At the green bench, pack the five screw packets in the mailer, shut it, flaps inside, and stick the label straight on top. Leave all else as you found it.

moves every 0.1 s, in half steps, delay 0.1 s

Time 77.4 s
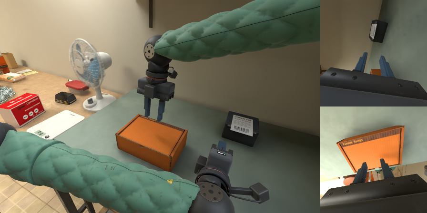C531 R497578363494599490589500455030e585480287 L548585334544524587489597478036e401567314

R508488516 L587500568e584476518
L588502570e585476515
L581502564e579474511
L548500538
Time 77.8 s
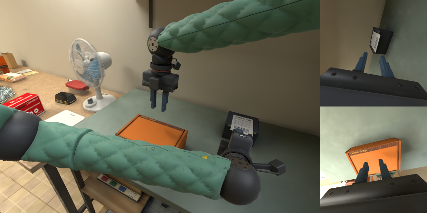C531 R500575369497600494589500455030e585478288 L567587349544524587489597479036e418563318

L518496513
hold
hold
hold
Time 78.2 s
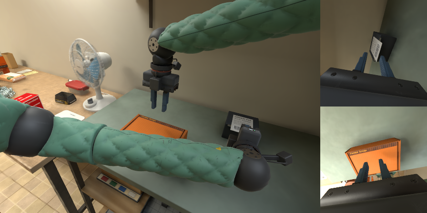C531 R500576369497600494589500455030e585477288 L573587354544525586488597478036e424561318

hold
R498498501 L498498501
L498498501
hold
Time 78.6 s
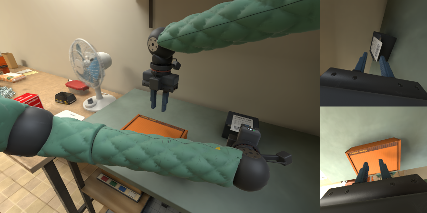C531 R500576369497600494589500455030e585478288 L573587354544525586488597478036e424561318

hold
L505518513511500494500
L512536526521500488500
L516536530520502490500
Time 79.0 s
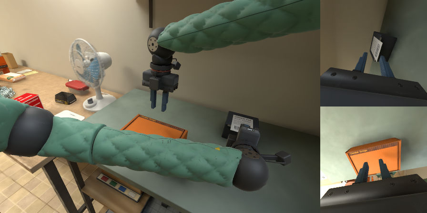C531 R500575369497600494589500455030e585478288 L573588355544522587490598481036e424561318

L515518529512502493500
R497498499 L513506529
L512500526
L506496515
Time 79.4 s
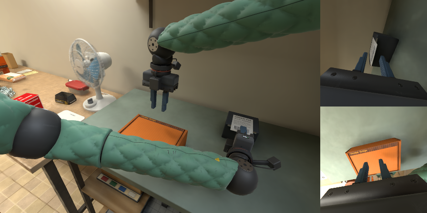C531 R500576370497600494589500455030e585478288 L577594362546510588495599491036e428561317

L501496502
hold
L499496498500500500464
hold
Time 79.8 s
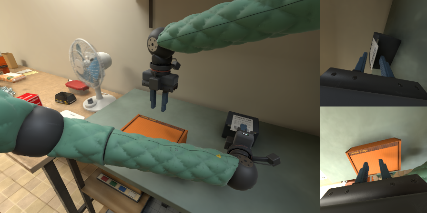C531 R500576369497600494589500455030e585478288 L578594364546510588495599491036e429560318

L497498499
hold
hold
hold
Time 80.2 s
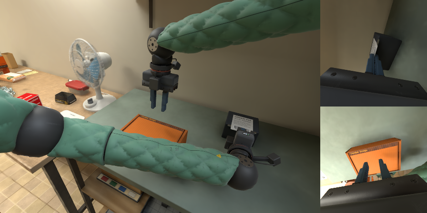C531 R500576369497600494589500455030e585478288 L578593364546510588496600491000e429560318

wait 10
L495488491e507494506
L490474485
L487452475
L484440474
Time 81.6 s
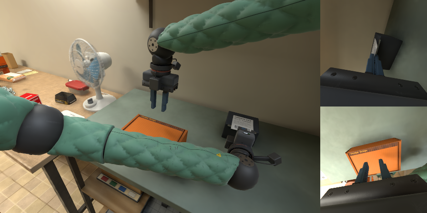C531 R500576370497600494589500455030e585478288 L578591363546510588495599491000e428559319

L475432467
L463438458e472498510
L444460446e457506505
L428486437e445516495
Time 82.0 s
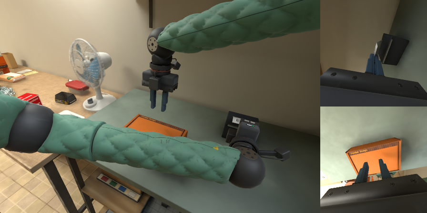C531 R499575369497600494589500455030e585478288 L572579356546511588495599490000e422560321

L416502429e435524486
L415502433502498499500e437520485
L413506443e432516489
L411504456e427508493
